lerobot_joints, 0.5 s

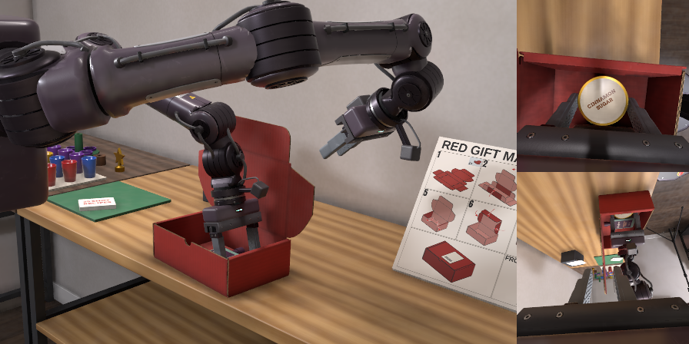R joints 109 39 -116 53 -71 68 22, 613 -227 281, -4 76 -64, -100 -5 1, 32. L joints 91 5 -114 72 -52 12 -106, 520 -77 32, 1 -27 -96, -100 -4 0, 73. Torso joints 756. Base. Camera -219 -995 543, 62 74 -26, 77 -64 3
{"right_j1.pos": 109.1, "right_j2.pos": 39.0, "right_j3.pos": -115.8, "right_j4.pos": 53.4, "right_j5.pos": -70.6, "right_j6.pos": 68.4, "right_j7.pos": 22.2, "right_grip.pos": 29, "left_j1.pos": 90.8, "left_j2.pos": 4.6, "left_j3.pos": -113.7, "left_j4.pos": 72.5, "left_j5.pos": -52.0, "left_j6.pos": 12.2, "left_j7.pos": -105.5, "left_grip.pos": 66, "t1.pos": 756.0, "forward.pos": 0.0, "left.pos": 0.0, "turn_left.pos": 0.0}

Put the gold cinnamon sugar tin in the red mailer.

{"right_j1.pos": 109.1, "right_j2.pos": 39.0, "right_j3.pos": -115.8, "right_j4.pos": 53.4, "right_j5.pos": -70.6, "right_j6.pos": 68.4, "right_j7.pos": 22.2, "right_grip.pos": 29, "left_j1.pos": 89.5, "left_j2.pos": 4.0, "left_j3.pos": -114.4, "left_j4.pos": 71.2, "left_j5.pos": -51.2, "left_j6.pos": 12.0, "left_j7.pos": -106.1, "left_grip.pos": 77, "t1.pos": 756.0, "forward.pos": 0.0, "left.pos": 0.0, "turn_left.pos": 0.0}
